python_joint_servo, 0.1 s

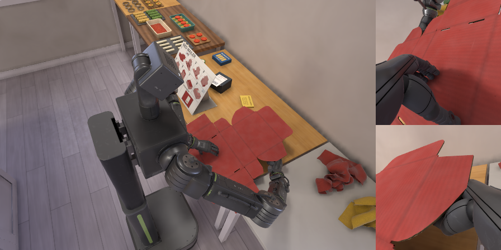R joints 61 42 -104 64 32 31 105, 588 -152 878, -1 88 -47, 99 8 14, 0, tips 10 38 101, 20 38 104, 3 42 105, -10 42 102, -23 43 92. L joints 49 37 -114 124 -28 -69 79, 344 24 836, 40 -3 -91, -69 64 -33, 76, tips 13 5 104, 18 -83 106, 3 -84 105, -10 -85 102, -23 -83 89. Torso joints 790. Base. Camera -75 -518 1884, 30 57 -77, 89 -45 1
right.servo_j([1.069, 0.740, -1.822, 1.122, 0.557, 0.546, 1.833])
right.gripper.move(0.000)
right.move_thumb(0.010, 0.038, 0.101)
right.move_index(0.020, 0.038, 0.104)
right.move_middle(0.003, 0.042, 0.105)
right.move_ring(-0.010, 0.042, 0.102)
right.move_little(-0.023, 0.043, 0.092)
left.servo_j([0.853, 0.644, -1.998, 2.165, -0.494, -1.199, 1.375])
left.gripper.move(0.076)
left.move_thumb(0.013, 0.005, 0.104)
left.move_index(0.018, -0.083, 0.106)
left.move_middle(0.003, -0.084, 0.105)
left.move_ring(-0.010, -0.085, 0.102)
left.move_little(-0.023, -0.083, 0.089)
torso.move(0.790)
base.move(0.000, 0.000, 0.000)

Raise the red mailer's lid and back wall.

right.servo_j([1.062, 0.726, -1.809, 1.125, 0.564, 0.528, 1.819])
right.move_thumb(0.010, 0.037, 0.101)
right.move_index(0.020, 0.041, 0.105)
right.move_middle(0.003, 0.041, 0.105)
left.servo_j([0.903, 0.655, -1.953, 2.177, -0.274, -1.127, 1.338])
left.move_thumb(0.013, 0.005, 0.105)
left.move_index(0.018, -0.084, 0.105)
left.move_ring(-0.011, -0.085, 0.102)
left.move_little(-0.024, -0.084, 0.088)
